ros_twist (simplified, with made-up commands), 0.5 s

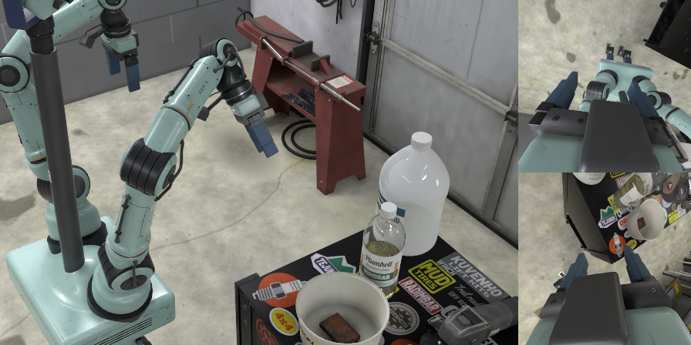R 310 -255 1281, 17 -53 -83, -33 -82 46, 69. L 187 174 1303, 0 0 -100, 0 -100 0, 94. Camera -400 -1193 2138, 47 63 -62, 80 -59 0

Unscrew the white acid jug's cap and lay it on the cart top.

right_twist: {linear: {x: 0.130, y: -0.087, z: -0.003}, angular: {x: -0.56, y: -0.26, z: -0.31}}
right_gripper: {position: 0.059}
left_twist: {linear: {x: 0.000, y: 0.000, z: 0.000}, angular: {x: 0.00, y: 0.00, z: 0.00}}
left_gripper: {position: 0.094}
